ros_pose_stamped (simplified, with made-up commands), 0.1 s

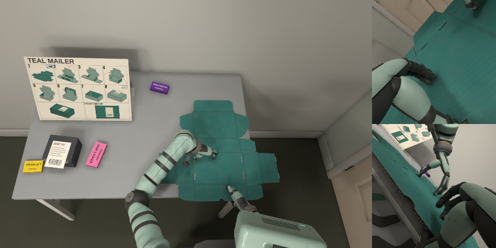R 386 -36 780, 48 23 -85, 77 36 53, 29, tips 13 11 91, 13 67 92, 5 37 63. L 545 60 793, 1 -4 -100, -8 100 -4, 71, tips 12 3 104, 18 -81 106, 3 -80 105. Base. Camera 79 243 1974, 47 -8 -88, -3 -100 7
right_pose: {position: {x: 0.3863, y: -0.0358, z: 0.7802}, orientation: {x: 0.516, y: 0.810, z: 0.234, w: 0.150}}
right_gripper: {position: 0.0286}
right_thumb: {thumb_x: 0.0132, thumb_y: 0.0107, thumb_z: 0.0909}
right_index: {index_x: 0.0132, index_y: 0.0673, index_z: 0.0917}
right_middle: {middle_x: 0.0050, middle_y: 0.0366, middle_z: 0.0627}
left_pose: {position: {x: 0.5454, y: 0.0604, z: 0.7928}, orientation: {x: -0.043, y: 0.999, z: -0.020, w: 0.006}}
left_gripper: {position: 0.0710}
left_thumb: {thumb_x: 0.0125, thumb_y: 0.0031, thumb_z: 0.1039}
left_index: {index_x: 0.0181, index_y: -0.0806, index_z: 0.1056}
left_middle: {middle_x: 0.0034, middle_y: -0.0804, middle_z: 0.1049}
base: {forward: 0.0000, left: 0.0000, turn_left: 0.000}

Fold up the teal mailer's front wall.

right_pose: {position: {x: 0.3882, y: -0.0360, z: 0.7944}, orientation: {x: 0.518, y: 0.815, z: 0.219, w: 0.141}}
right_gripper: {position: 0.0289}
right_thumb: {thumb_x: 0.0132, thumb_y: 0.0106, thumb_z: 0.0908}
right_index: {index_x: 0.0127, index_y: 0.0676, index_z: 0.0918}
right_middle: {middle_x: 0.0058, middle_y: 0.0366, middle_z: 0.0623}
left_pose: {position: {x: 0.5456, y: 0.0616, z: 0.7802}, orientation: {x: -0.043, y: 0.999, z: -0.012, w: 0.001}}
left_gripper: {position: 0.0683}
left_thumb: {thumb_x: 0.0136, thumb_y: 0.0002, thumb_z: 0.1050}
left_index: {index_x: 0.0182, index_y: -0.0806, index_z: 0.1056}
left_middle: {middle_x: 0.0027, middle_y: -0.0816, middle_z: 0.1065}
